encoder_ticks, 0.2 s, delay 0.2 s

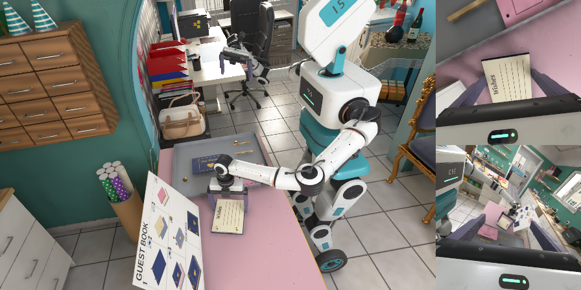R joints 46 55 3 103 -52 90 -54, 408 -221 420, 15 94 -30, 93 -4 36, 128. L joints 74 32 -80 70 -103 87 -70, 563 222 17, 0 0 -100, -95 30 0, 128. Torso joints 383. Base. Camera 622 916 917, -5 -78 -62, -98 15 -11
2568,2676,2077,3222,1451,3076,1434,128,2890,2410,1140,2846,872,3039,1252,128,383,0,0,2048

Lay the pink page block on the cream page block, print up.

2568,2676,2077,3221,1451,3076,1434,128,2949,2439,1160,2934,896,3102,1254,88,383,0,0,2048
